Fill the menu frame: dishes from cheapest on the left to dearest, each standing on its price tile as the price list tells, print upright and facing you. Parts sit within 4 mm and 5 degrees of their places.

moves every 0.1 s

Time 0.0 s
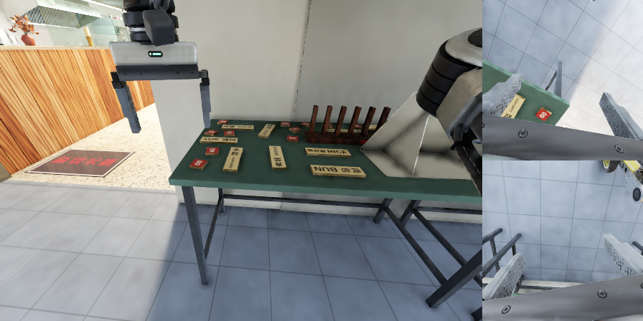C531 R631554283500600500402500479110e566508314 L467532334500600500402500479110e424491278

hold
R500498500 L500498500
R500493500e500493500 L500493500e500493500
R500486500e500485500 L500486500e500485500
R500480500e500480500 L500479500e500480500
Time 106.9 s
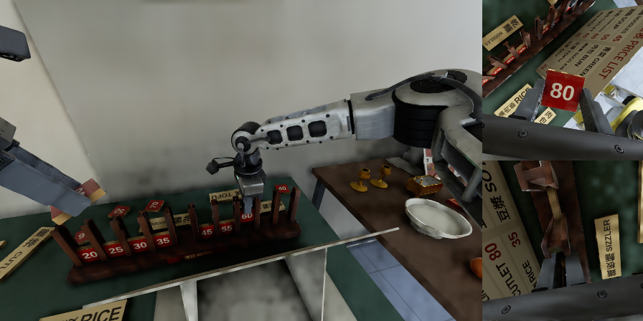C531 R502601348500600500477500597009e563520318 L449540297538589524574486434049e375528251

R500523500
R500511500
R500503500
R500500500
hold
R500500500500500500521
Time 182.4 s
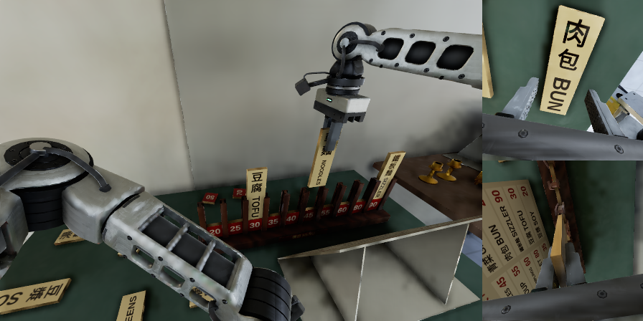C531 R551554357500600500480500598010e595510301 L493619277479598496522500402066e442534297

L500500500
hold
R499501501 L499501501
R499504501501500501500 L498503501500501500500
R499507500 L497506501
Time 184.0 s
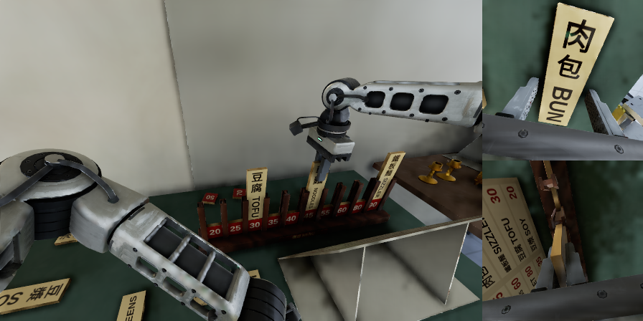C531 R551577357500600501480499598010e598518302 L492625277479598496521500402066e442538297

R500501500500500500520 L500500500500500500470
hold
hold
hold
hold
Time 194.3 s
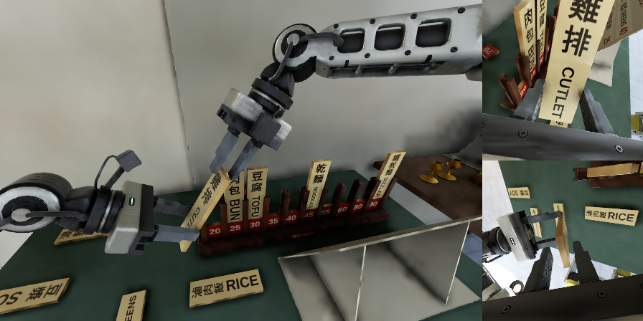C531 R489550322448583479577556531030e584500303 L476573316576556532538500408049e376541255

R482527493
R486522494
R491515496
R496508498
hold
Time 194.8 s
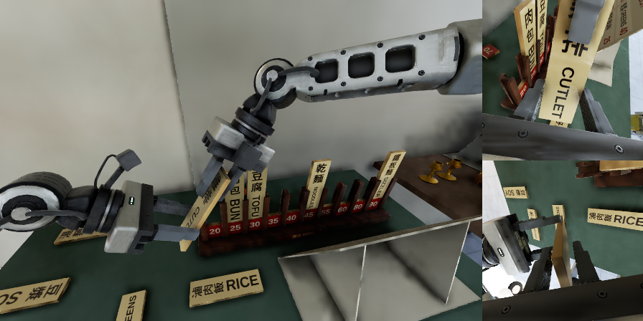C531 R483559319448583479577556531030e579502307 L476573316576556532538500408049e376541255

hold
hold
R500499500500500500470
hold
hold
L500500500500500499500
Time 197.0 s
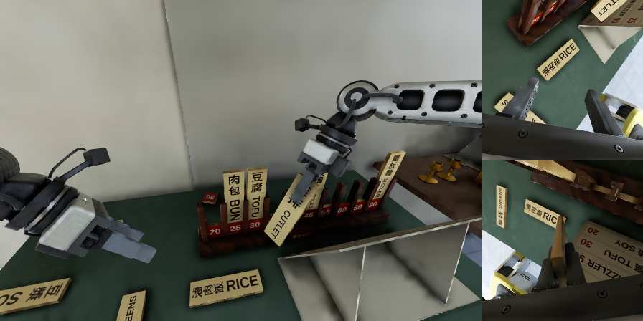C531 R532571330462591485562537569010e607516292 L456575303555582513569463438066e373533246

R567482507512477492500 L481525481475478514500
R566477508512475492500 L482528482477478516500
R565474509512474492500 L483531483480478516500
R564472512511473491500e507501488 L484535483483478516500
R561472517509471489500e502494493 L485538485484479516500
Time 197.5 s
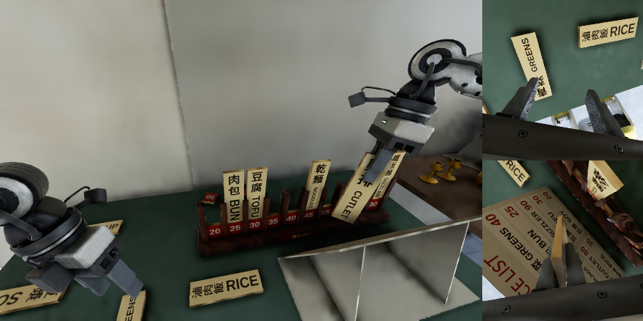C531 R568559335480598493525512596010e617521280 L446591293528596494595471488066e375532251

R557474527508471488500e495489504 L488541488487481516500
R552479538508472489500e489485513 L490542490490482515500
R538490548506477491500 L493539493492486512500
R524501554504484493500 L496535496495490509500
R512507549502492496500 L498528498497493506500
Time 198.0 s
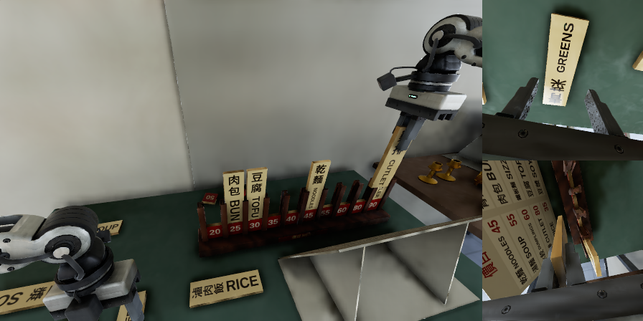C531 R592552356498600499482501598010e609514289 L442613288507598481598496521066e380537261

R505507536 L499520499498496503500
R501503520 L499510499499498502500
L500503499
R499499502 L500500500
hold
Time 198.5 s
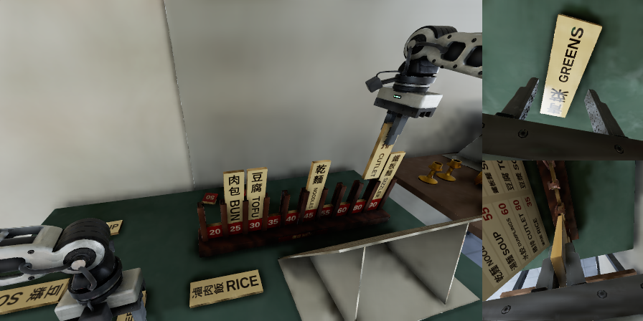C531 R593554366500600500480500598010e602513296 L441619288505598480597500525066e381540264

hold
R498501501 L500502500
R497503501500500499500 L499505499
R498504501 L499507499
R499504501 L500508500
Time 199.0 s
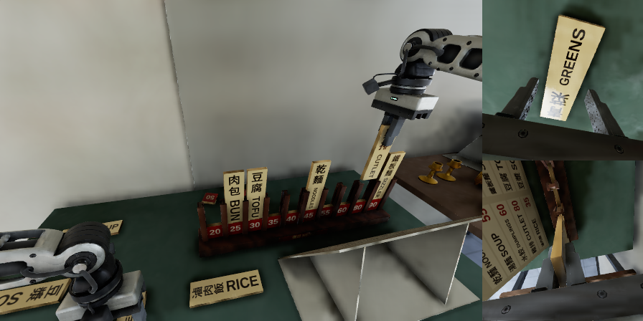C531 R593556367501600500480500598010e602513296 L441621287505598480597500525066e381541263

R500506500 L501509500
R500510500 L500509500
R500516500 L500507500
R500524501 L500505500
R500533501
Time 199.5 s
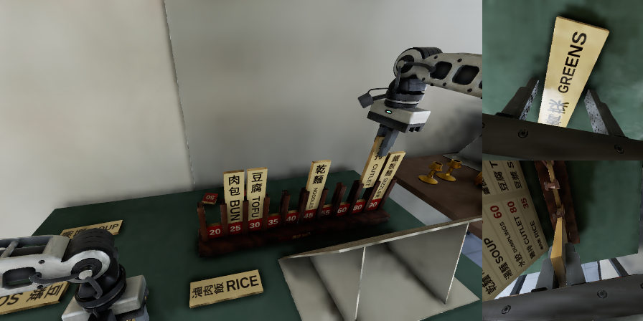C531 R593565367501600499479501598010e604516296 L441625287505598480597500525066e382543264

R500537501e505510498
R500532501 L500500500
R500522501
R500511501
hold
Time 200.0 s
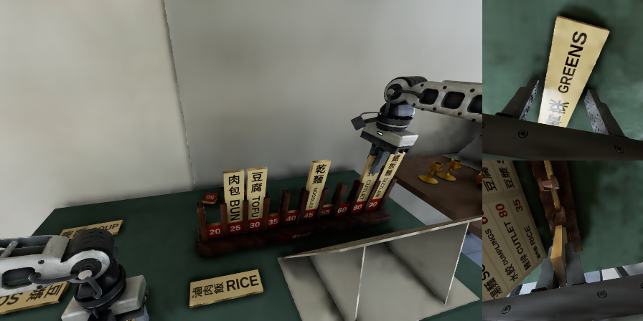C531 R593577367501600500479501598010e605520296 L441625287505598480597500525066e382543264

R500501501501500500500
hold
R500501501501500500520 L500500500500501500470
hold
L500500500500500500500
hold
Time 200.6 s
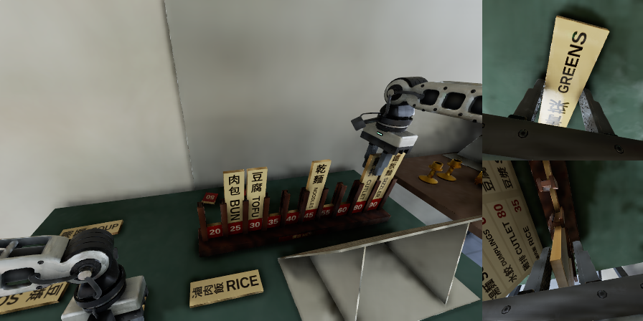C531 R593577367501600500479500598030e606520296 L441625287505598480597500524049e382543264

hold
hold
R500483500 L500488500e498490499
R500466500 L501474501500499499500
R499456499500502501500 L504463502500495496500
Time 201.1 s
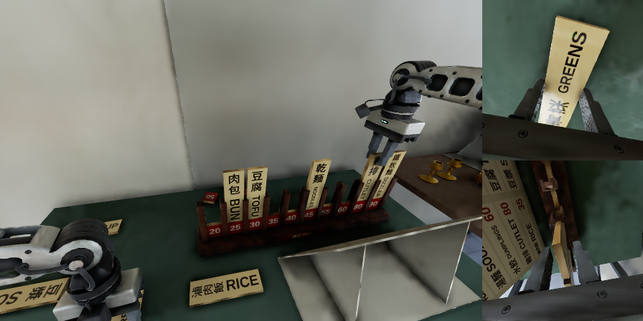C531 R593567367500600501480499598030e605518295 L441617288507598480597499526049e381539263

R497453498500506502500 L508458503498490493500
R487455491499516505500e497482495 L515456507497485490500
R476460483499526508500 L523457511496482487500
R467466475499532510500 L529461515494479485500
R460471470498534512500 L534466519492478484500
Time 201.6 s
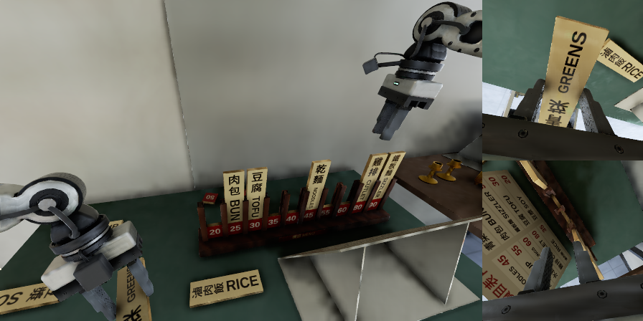C531 R581546358488599502522500598030e606511291 L453594293535591479581482556049e378533259

R455476467495535512500 L538471521490478483500
R453480466494535512500 L541475522489478482500
R451484465493534513500e510499485 L542478524488479483500
R450488465491533513500e508498486 L542480524487480483500
R449492466490532513500e506499489 L542481525487482483500
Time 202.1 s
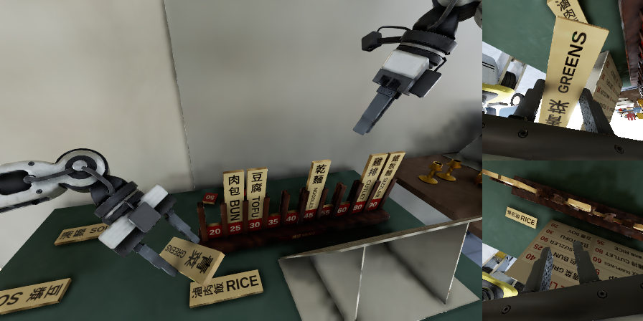C531 R555536339468595505574522564030e611511283 L476581306569570482545478587049e383536267

R448495466489532513500e505500491 L542482525486483484500
R447499467487532514500e503499494 L543481525485485484500
R447504470486531514500e501498497 L542480525486487485500
R449511475486528513500 L537481523488489487500
R454517480486525512500e498503506 L532482519490492490500
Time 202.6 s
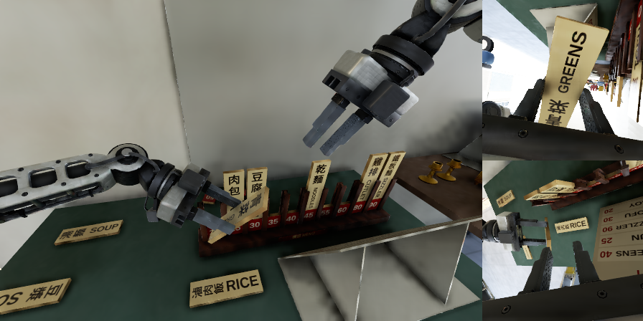C531 R527538323450586507587549508030e612509280 L498571319589544486518495598049e394543278

R464520488489519510500 L525484515493495493500
R475521496493512507500 L518487511495497495500
R481523501497506503500 L509492506497498497500
R482525502
R481527502
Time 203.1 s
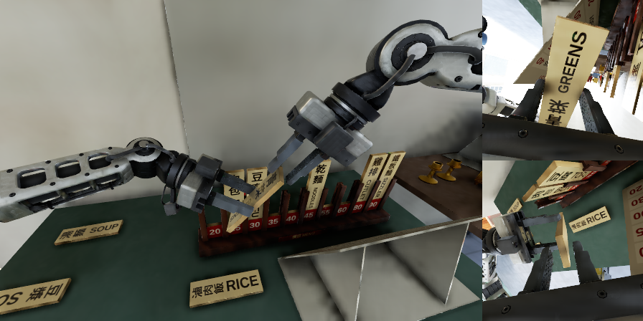C531 R514551322445583508582555489030e610510285 L504566323592537487514500599049e399544283

R482528502
R485522503500500501500
R490514502
R496507501
hold
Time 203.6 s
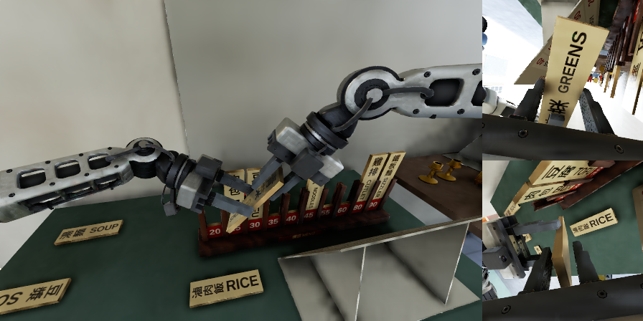C531 R508560323445583508582556489030e605509291 L504566323592537487514500599049e399544283

R500500500
hold
R500500500500500500470
hold
hold
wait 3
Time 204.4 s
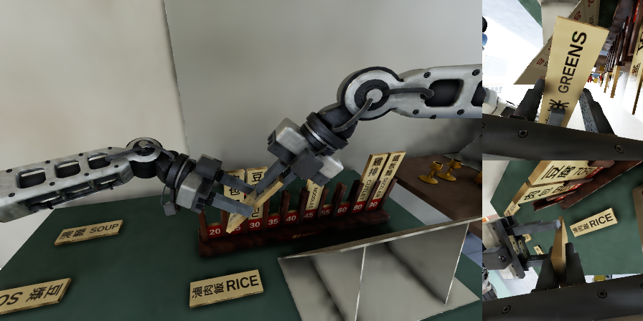C531 R508560323445583508582556489010e605509291 L504566323592538487514500599049e399544283

L500500500500500500517
hold
hold
hold
R504503499 L493495501501500500500
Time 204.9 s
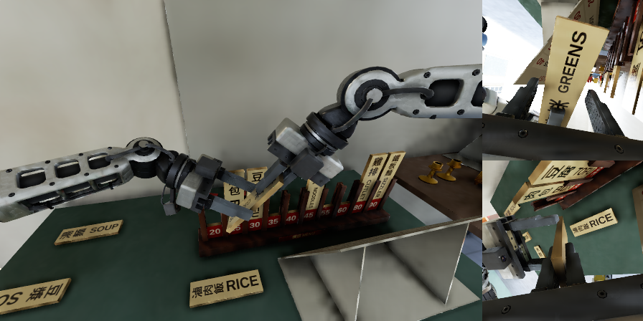C531 R508560323445583508582556489010e605509291 L504566323592538487514500599066e399544283

R512508498 L480487502
R518510498503495498500 L465483500504503504500
R520508499508486493500 L452484494509506509500
R519504500512478490500e501500497 L444489487513509511500
R516498502514473488500 L440497479514512513500
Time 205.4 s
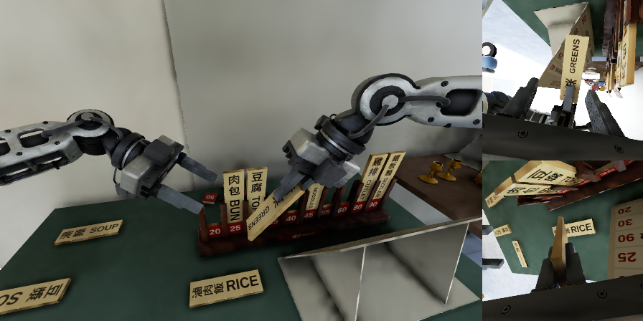C531 R518563322452587506587547517010e610513287 L480559320585551485524488596066e389536274

R515494504513471488500 L440506474514513514500
R514491505512471488500 L442512471514514514500
R513489506512470488500 L443517468514515514500
R512489508511469488500 L444520467513516514500e481495464
R511489509509468488500e490489506 L446524466511517514500
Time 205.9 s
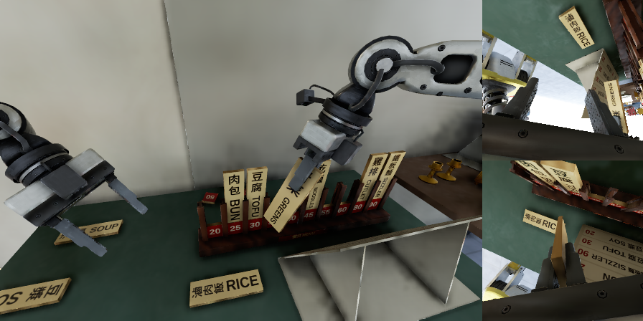C531 R525558326470595504568519571010e606510290 L449566303564575482553474581066e376532255

R511488511508468489500e488488507 L448527465511518514500
R511488512507468489500 L449530465510518514500
R511489513505468489500 L451532466509518514500
R510490517504468489500 L453536467507519514500
R509491520503468489500 L455539467506519513500
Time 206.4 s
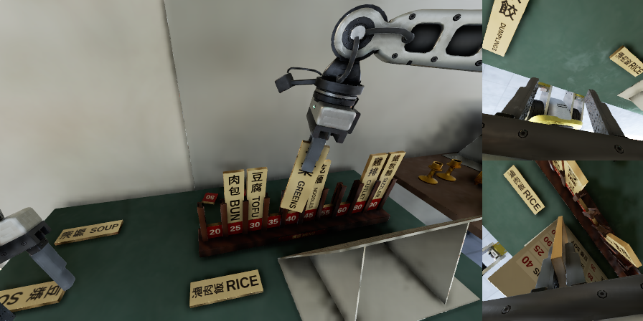C531 R531552334489599501516501599010e599506295 L422584284536591479582480553066e370535234

R509494524502469490500e482493512 L458542469506518513500
R509499529501472491500 L462546471505518513500
R508504532500479494500 L468548476504518512500
R506507532500490497500 L475550482502516510500
R504506527 L483545488501512508500
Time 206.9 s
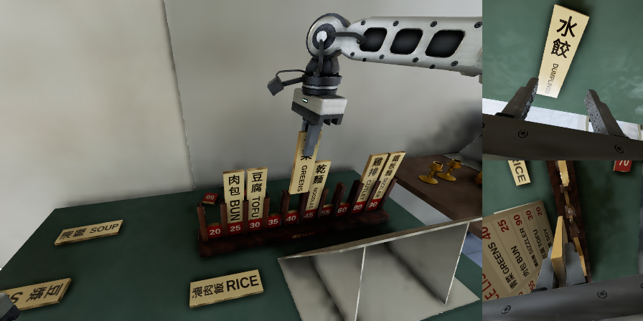C531 R535553349500600499479501598010e590505302 L404610271509597479597496523066e369539220

R503505522 L491537494501508506500
R502504514 L496524498501505504500
R501502506 L499510499
hold
hold
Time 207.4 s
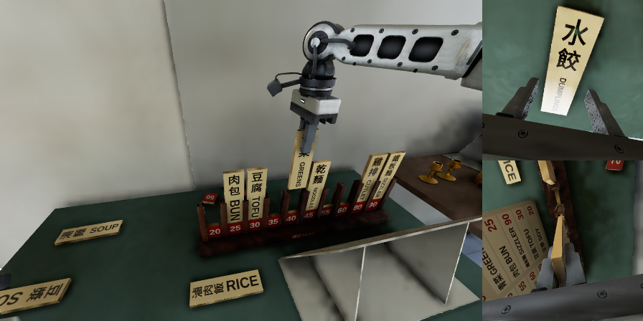C531 R536554354500600500479500598010e587506304 L403619270503598479599500517066e369541221

hold
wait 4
R500503499 L500502499
R500507498501500500500 L499505498
R500509498 L499507498
R500510499 L500508499
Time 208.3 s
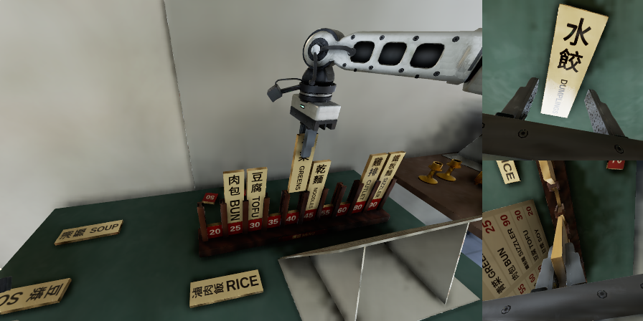C531 R536557354500600501479499598010e588507304 L402621270503598479599500517066e369541221

R500516500 L500509500
R500524500 L500509500
R500533500e503509502 L500507500
R500537500e502510503 L500505500
R500532500 L500503500
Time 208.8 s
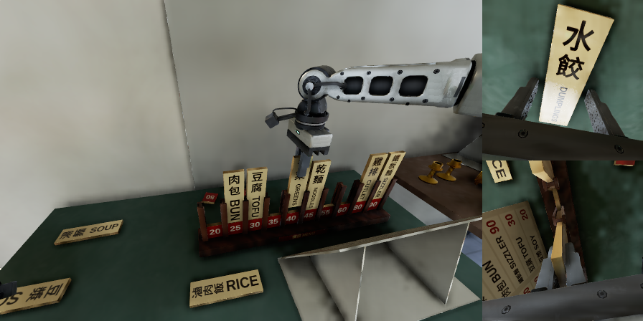C531 R536573354500600501479499598010e590511305 L402625269503598479599500517066e369542222

R500522500
R500511500
hold
hold
R500501500500500500520 L500500500500499500470
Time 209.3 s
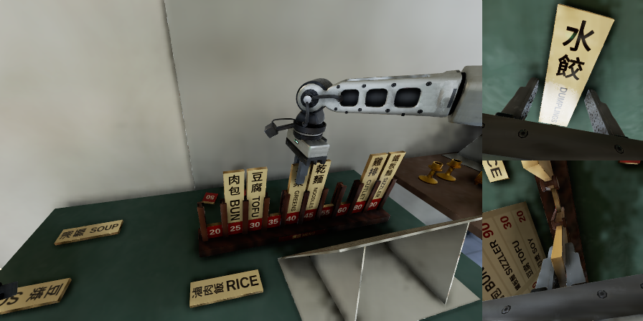C531 R536577354500600501479499598010e590514306 L402625270503598479599500517066e369542223

hold
hold
hold
hold
hold
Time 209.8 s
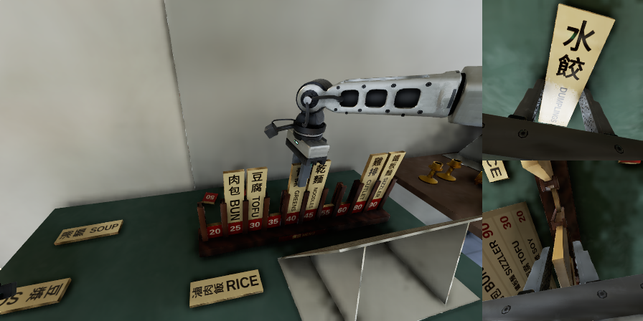C531 R536577354500600501479499598030e590514306 L402625269504598479598500518049e369542222

hold
hold
hold
R500485500 L501485500501502499500
R500470500 L503469502502504496500
R501461499 L512462507506510489500
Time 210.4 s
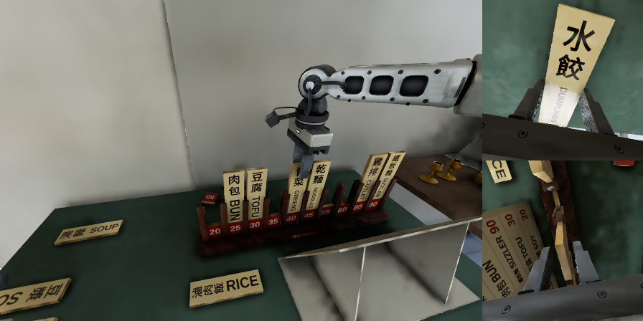C531 R536569354500600501479499598030e590512306 L404616270507598482599495513049e369541219

R499459498499502500500 L523463513510517481500
R493464495499509501500e493483496 L534468521515522477500
R485472490498518503500 L543475526519524476500
R474478483498525504500 L548481529521524478500
R464483476497530504500 L550486531523523479500
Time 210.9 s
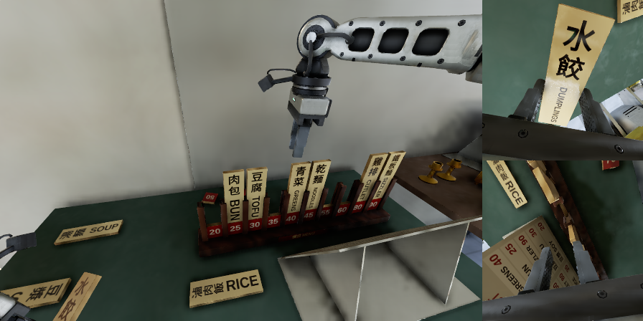C531 R527552348495600499510502600030e587504304 L425601283543590502584461464049e369539217

R458488471496532503500 L551489532525521480500e498501521
R455492469495532503500 L552491533526519482500
R454497469495531504500e480483499 L552491534527517484500
R454502469495531504500e478483498 L553492533528515485500
R454507469494532503500 L553492533528513487500
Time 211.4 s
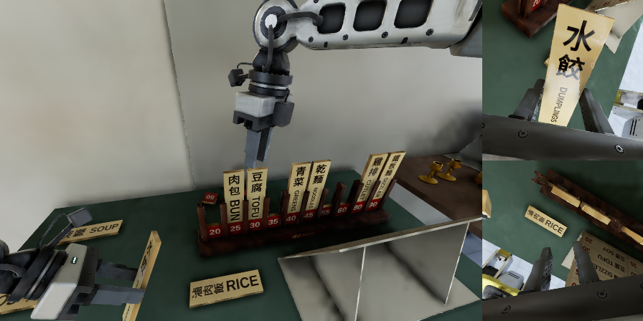C531 R503550331488599495564512576030e576495303 L454596301572566522552469420049e370542232

R455512471494531503500 L552492534527510488500
R461518475494528503500 L550491532525508490500
R468524480494525502500 L546490528522506492500
R478525487495518502500 L537491523517504494500
R487524493497511502500 L526493517512502496500
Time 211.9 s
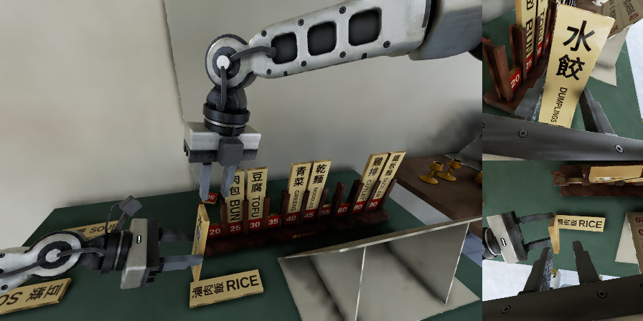C531 R485561320481598492589520540030e564492305 L477591316584542534538498408049e376552251

R493526496499505501500 L515496508506501498500
R494528497e490505506 L505499502
R494531498e489507507
R494533498e489509508
R495527498
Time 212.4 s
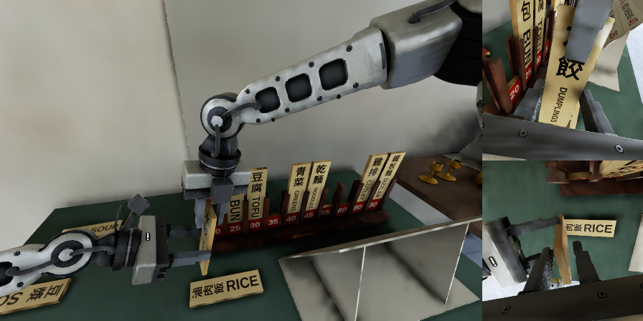C531 R482578318481598492590521537030e558496309 L479591318585541535538500408049e378554254

R497517499
R499508499
hold
hold
hold
R500500501500500500470
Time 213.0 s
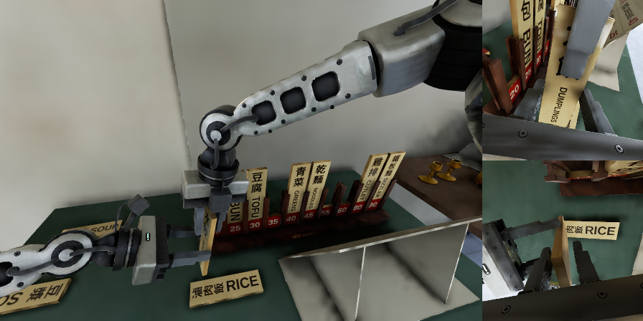C531 R481581318481598492590521538030e556498310 L479591318585541535538500408049e378554254

hold
R500500500
hold
hold
hold
L500500500500500500517
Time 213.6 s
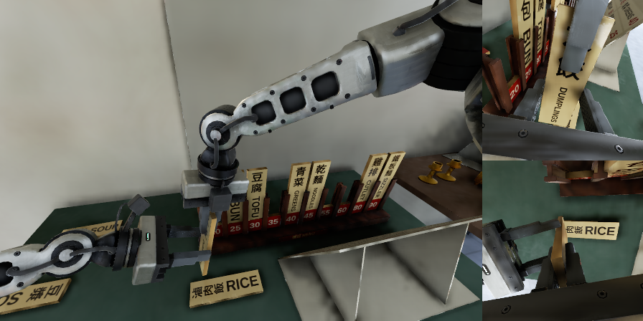C531 R481581318481598492590520537010e556498310 L479591318584541535538500408050e378554254

hold
hold
hold
R508501503 L493499497
R523502509500499500500 L481496493
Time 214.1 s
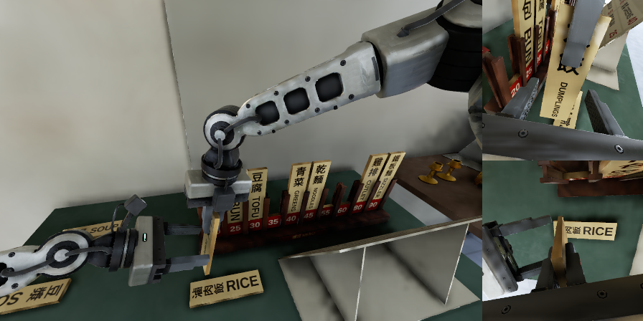C531 R484582319481598492590521538010e558498310 L477590317584541535538500408066e377554253

R539500515501496500500 L467494490499500504500
R552494519502493499500 L455494490498501509500
R559488518503489499500 L448495495497501513500
R561483516503486499500 L443498503495501516500
R561479514504483498500e552514479 L441501511494501519500
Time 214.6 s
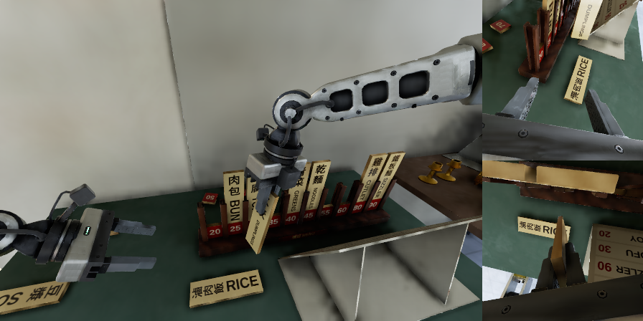C531 R514576329483598494581518555010e583502304 L450588315574560531537503407066e371547238

R561475512504481497500 L442504518494501521500
R560471510504479497500 L444507523494501522500e503488517
R558468507504477497500 L445509527493501522500e506489526
R557467506504475497500 L447511531493501523500e509490532
R557466507504474497500 L449514533493502524500
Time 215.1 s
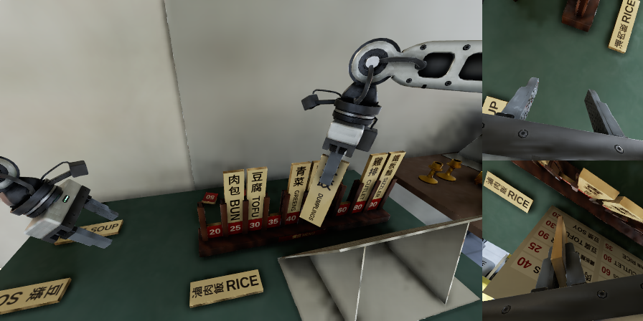C531 R546559333489599496551509585010e605509290 L421592328544587520533505406066e373541247

R556465508505471496500 L450516534492502524500
R555466511505468496500 L452518535492502524500
R552474519504466495500e505501493 L455522536492502524500
R548487530503465495500e498498502 L457526536492502525500
R538501540502470495500e491497512 L462530532492502524500
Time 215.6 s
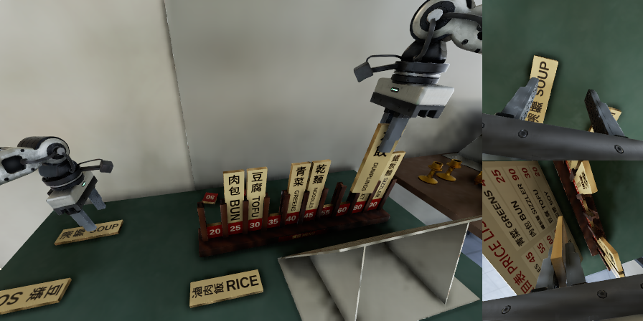C531 R574547344497600499494501600010e611512284 L396604347504600504527503404066e386539271

R524515548502480496500e484497521 L469534526492502522500
R512519546502489497500e480497525 L478533518494502518500
R506515539e480498522 L488528510496501513500
R503507526 L495519505498501508500
R500502512
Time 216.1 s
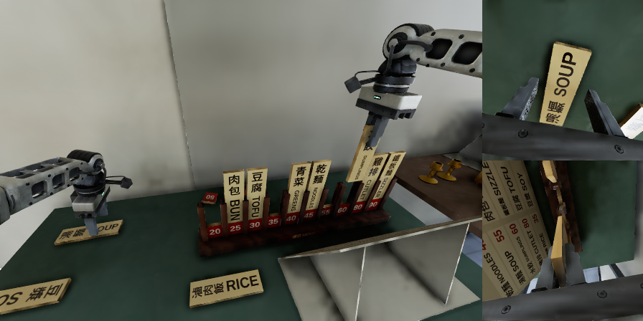C531 R579554363500600500480500598010e602511295 L388618353481598495524499403066e405547286

hold
L499500500
hold
hold
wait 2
R499499501
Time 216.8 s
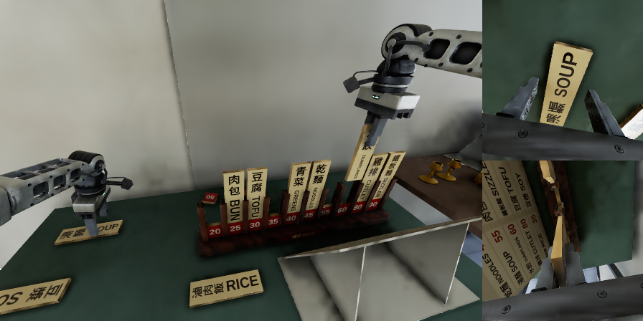C531 R579554363500600500480500598010e602511295 L388619353480598495524500403066e405547286

hold
R500500500
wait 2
R499504500 L500502500
R498507500 L499505499
R499509500 L500507499
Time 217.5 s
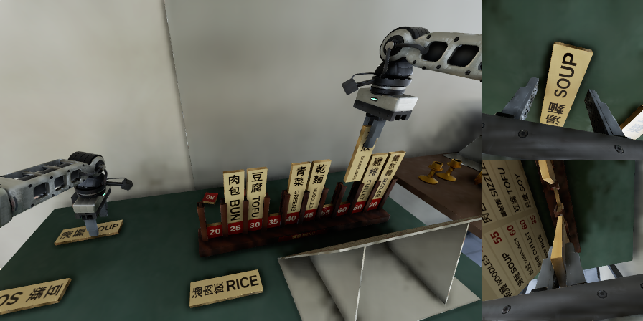C531 R578556363500600500480500598010e602511296 L388619353480598495524500403066e405548286

R500511500 L500508499
R500517500500500501500 L500509500
R500523500 L500510500
R500532500 L501508500
R500538500 L500505500
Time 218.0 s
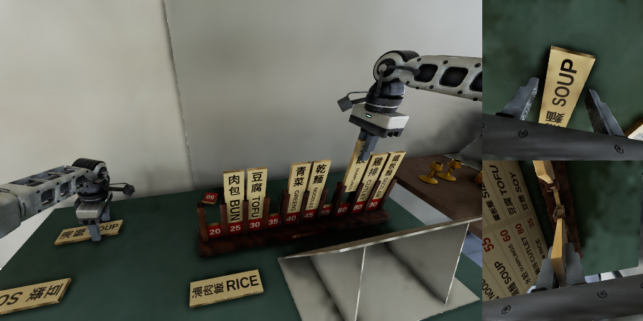C531 R578567363499600500479500598010e604516296 L388624353480598495524500403066e407551287

R500532500
R500522500
R500510500
R500503500
hold
hold
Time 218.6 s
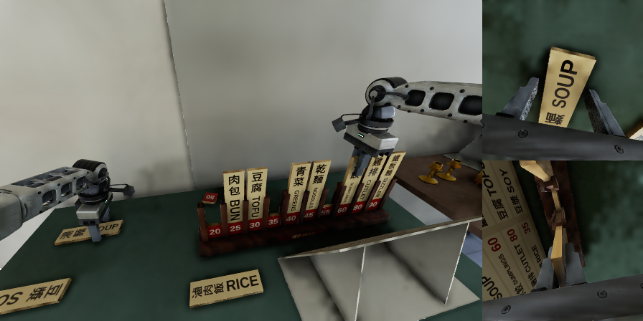C531 R578577363499600500479499598010e605520296 L388625353480598495524500403066e408551287

R500501500500500500520 L500500500500500500470
hold
hold
hold
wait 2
R500488500e498492499 L500484500500498500500
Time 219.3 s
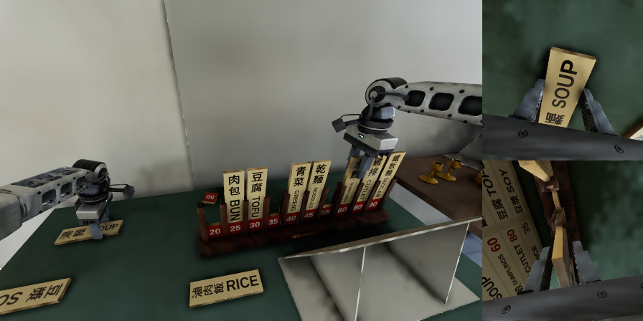C531 R578577363499600500479499598030e605520296 L388625353480598495524500403049e408551287

R501475500 L501467500501495499500
R500465500 L506453498502488496500
R500463499500501500500 L513447496502480493500
R498465498500506503500 L521446495502472491500
R495469495500513507500 L529450493502466490500
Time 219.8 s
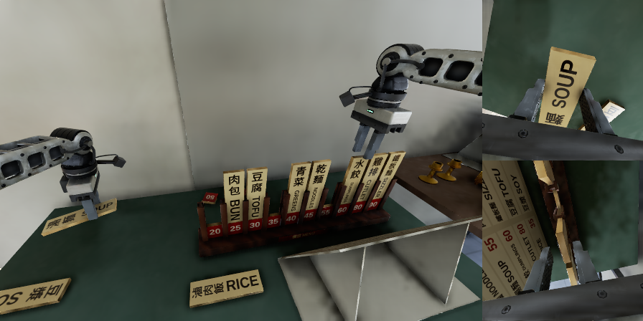C531 R578560363498600501483499599030e604514295 L393600352491599494552500414049e399538283

R490474488499520511500 L537457490500463490500
R486478481498526514500 L542464489498462489500
R482482476497530515500 L546470488496461488500
R479484473495531516500e519506477 L549475487494460488500
R477487471493530517500e518509478 L551479486492460489500
